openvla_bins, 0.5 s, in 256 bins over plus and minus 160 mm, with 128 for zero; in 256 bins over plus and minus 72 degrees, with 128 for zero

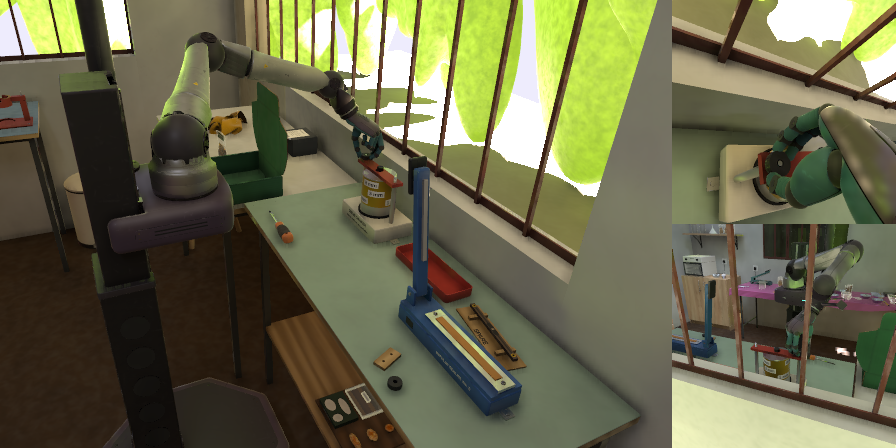R 90 -212 1588, -4 86 50, 99 8 -6, 21, tips 16 29 124, 24 65 125, 6 65 125, -10 42 56, -22 41 51. Base. Camera 803, 3 -87 -50

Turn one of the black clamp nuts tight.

128 128 129 125 213 177 16 128 128 128 128 128 128 128 128 128 128 128 128 128 128 128 128 128 128
